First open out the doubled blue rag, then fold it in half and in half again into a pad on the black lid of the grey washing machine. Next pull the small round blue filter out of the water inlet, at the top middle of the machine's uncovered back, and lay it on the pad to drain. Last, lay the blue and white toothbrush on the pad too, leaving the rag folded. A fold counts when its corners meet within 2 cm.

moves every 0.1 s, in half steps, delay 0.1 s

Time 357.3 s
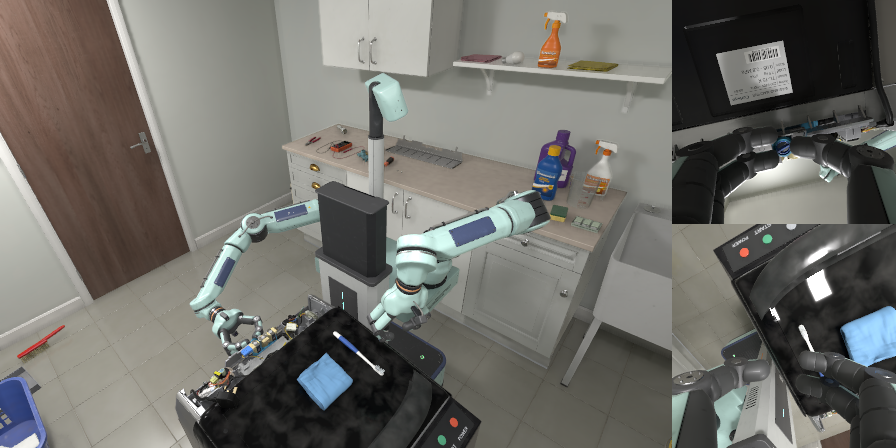C532 R531691421489599511405492471031t500472659i515526660m485525660e616626458 L420738458577502436564486576012t500518658i515484660m485483660e407701573

L500500500495502503500
L498500498491502507500
L498500498486504508500
L498502498484506509500
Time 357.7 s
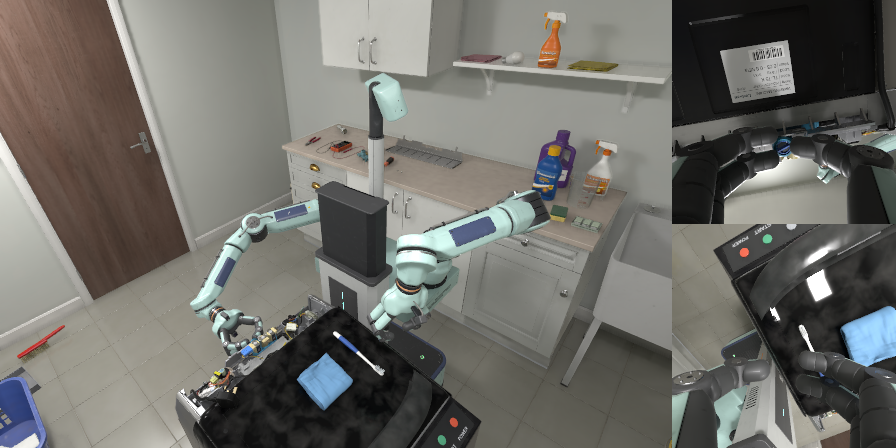C532 R531690421489599511405492471031t500472659i515526660m485525660e616626458 L420738457576501435565491576012t500518658i515484660m485483660e407701573

L500502498484506511500
L500502498483506513500
L500500498488504510500
L500500500493502505500
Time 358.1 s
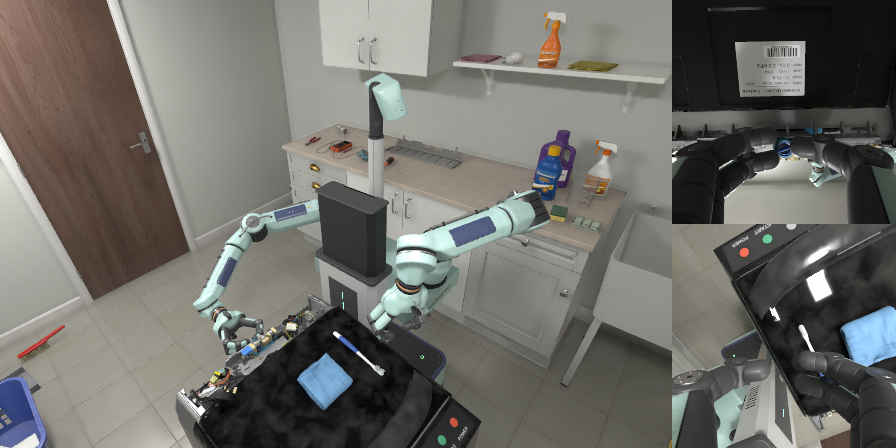C532 R531691421489599511405492471031t500472659i515526660m485525660e616626458 L420739457573500432568506573012t500518658i515484660m485483660e406702576

hold
hold
hold
hold
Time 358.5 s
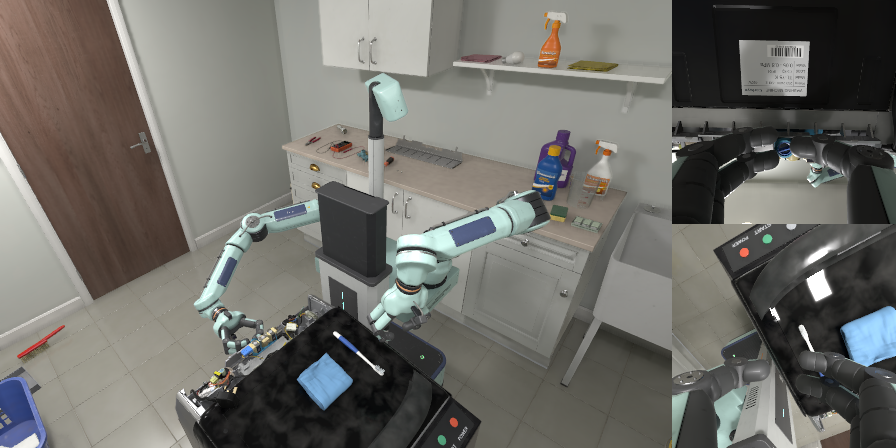C532 R531691421489599511405492471031t500472659i515526660m485525660e616626458 L420739457573499432568508573012t500518658i515484660m485483660e406703577

hold
L500498500
hold
hold
